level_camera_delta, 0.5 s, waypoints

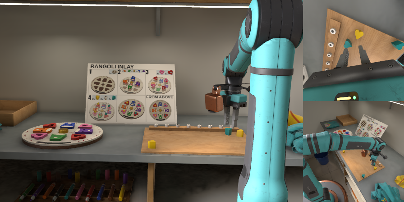R 322 341 1323, -1 100 0, 53 1 -85, 31. Camera 404, 0 19 98, 100 -2 0

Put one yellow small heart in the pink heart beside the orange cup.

R544503497499495499500
